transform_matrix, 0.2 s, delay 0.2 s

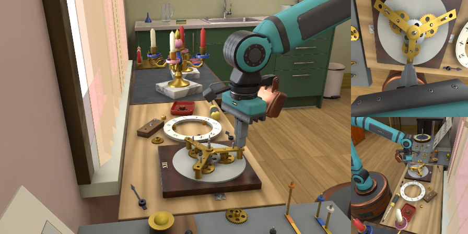R 564 235 71, 0 0 -100, 65 -76 0, 0. Camera 548 897 417, 24 -89 -39, -97 -25 -3
matrix: 0.761 0.649 -0.002 0.564 0.649 -0.761 -0.001 0.235 -0.002 -0.001 -1.000 0.071; gripper: 0.000

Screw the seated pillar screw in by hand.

matrix: 0.455 0.891 0.000 0.564 0.891 -0.455 0.003 0.235 0.003 -0.001 -1.000 0.075
